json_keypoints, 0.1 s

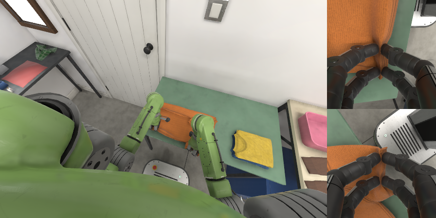R 276 -112 838, -23 -13 -96, -82 55 12, 0, tips 18 -8 147, 18 8 147, -18 6 147, -18 -9 147. L 345 161 816, -20 0 -98, -98 -1 20, 0, tips 18 4 147, 18 -11 147, -18 -9 147, -18 7 148. Base. Camera 94 20 1566, 47 15 -87, 30 -95 0
{"right": {"points": [304.0, -95.8, 953.6, 284.2, -117.5, 836.8, 267.7, -106.5, 839.3], "thumb": [18.3, -8.1, 147.0], "index": [18.4, 7.7, 147.3], "middle": [-18.4, 5.7, 146.8], "ring": [-18.4, -9.2, 147.0]}, "left": {"points": [368.3, 161.3, 933.4, 334.9, 161.3, 817.7, 354.5, 161.4, 813.8], "thumb": [18.0, 4.3, 147.1], "index": [18.4, -10.7, 146.5], "middle": [-18.4, -8.7, 147.1], "ring": [-18.4, 6.8, 147.6]}, "base": [0.0, 0.0, 0.000]}

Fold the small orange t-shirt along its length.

{"right": {"points": [290.9, -94.9, 953.7, 269.0, -117.2, 837.4, 252.6, -106.1, 840.1], "thumb": [18.3, 20.5, 129.2], "index": [18.4, -32.8, 118.7], "middle": [-18.4, -32.1, 119.0], "ring": [-18.4, 30.5, 119.5]}, "left": {"points": [355.5, 161.5, 933.1, 319.9, 161.4, 818.0, 339.6, 161.5, 813.7], "thumb": [18.1, -24.5, 128.2], "index": [18.4, 28.7, 120.0], "middle": [-18.4, 30.8, 118.6], "ring": [-18.4, -32.9, 118.0]}}
